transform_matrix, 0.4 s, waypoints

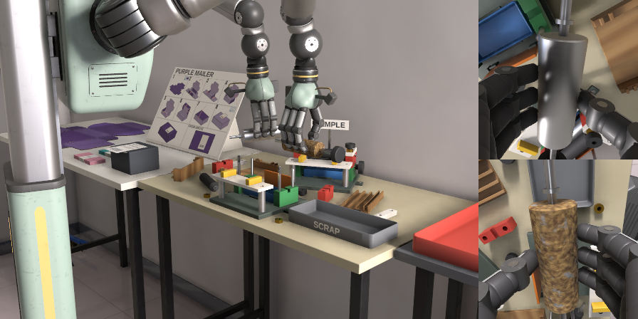R 496 -136 184, 0 1 -100, -95 -32 0, 32, tips 0 -26 144, 23 24 147, 0 24 146, -23 24 146. L 497 99 174, 8 0 -100, 22 98 2, 31, tips 0 25 144, 23 -24 146, 0 -24 146, -23 -24 146. Base. Camera -175 -1300 485, 38 89 -25, 92 -40 -1
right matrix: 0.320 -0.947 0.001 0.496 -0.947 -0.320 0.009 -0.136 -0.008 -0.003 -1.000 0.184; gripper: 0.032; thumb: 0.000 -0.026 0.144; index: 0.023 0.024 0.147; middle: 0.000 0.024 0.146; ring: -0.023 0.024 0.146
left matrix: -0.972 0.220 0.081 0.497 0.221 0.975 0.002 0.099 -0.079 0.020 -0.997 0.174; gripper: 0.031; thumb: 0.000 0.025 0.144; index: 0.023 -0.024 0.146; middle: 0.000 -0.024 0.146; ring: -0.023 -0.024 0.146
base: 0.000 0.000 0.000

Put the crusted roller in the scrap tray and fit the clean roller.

right matrix: 0.328 -0.945 -0.011 0.519 -0.945 -0.328 -0.001 -0.229 -0.003 0.011 -1.000 0.168; gripper: 0.017; thumb: 0.000 -0.003 0.135; index: 0.023 0.011 0.143; middle: 0.000 0.012 0.142; ring: -0.023 0.012 0.142
left matrix: -0.633 0.773 0.044 0.468 0.774 0.633 0.006 0.017 -0.023 0.038 -0.999 0.157; gripper: 0.016; thumb: 0.000 0.000 0.134; index: 0.023 -0.010 0.142; middle: 0.000 -0.009 0.141; ring: -0.023 -0.009 0.141
